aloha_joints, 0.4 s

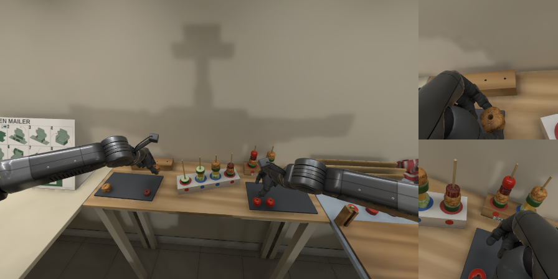R joints 91 45 -99 111 -127 54 -93, 508 -99 89, 1 34 -94, 100 -2 0, 32, tips 15 14 125, 15 79 125, 6 44 74, -10 41 66, -21 39 59. L joints 96 67 -102 110 53 -59 94, 527 310 108, 18 -30 -94, -86 -52 0, 17, tips 15 -23 125, 15 -67 126, 7 -43 67, -10 -40 60, -21 -40 55. Torso joints 336. Base. Camera 88 15 549, 83 14 -54, 16 -99 0
[1.673, 1.161, -1.776, 1.919, 0.925, -1.024, 1.641, 0.17, 0.015, -0.023, 0.125, 0.015, -0.067, 0.126, 0.007, -0.043, 0.067, -0.010, -0.040, 0.060, -0.021, -0.040, 0.055, 1.585, 0.792, -1.730, 1.933, -2.220, 0.934, -1.621, 0.33, 0.015, 0.014, 0.125, 0.015, 0.079, 0.125, 0.006, 0.044, 0.074, -0.010, 0.041, 0.066, -0.021, 0.039, 0.059, 0.336, 0.000, 0.000, 0.000]

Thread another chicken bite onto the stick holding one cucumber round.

[1.806, 0.994, -1.747, 1.968, 1.016, -1.222, 1.760, 0.02, 0.016, -0.031, 0.123, 0.016, -0.058, 0.124, 0.007, -0.044, 0.065, -0.010, -0.041, 0.059, -0.021, -0.041, 0.052, 1.587, 0.947, -1.806, 1.870, -1.967, 0.676, -2.102, 0.34, 0.015, 0.014, 0.125, 0.015, 0.079, 0.125, 0.006, 0.044, 0.073, -0.010, 0.041, 0.066, -0.021, 0.039, 0.059, 0.334, 0.000, 0.000, 0.000]
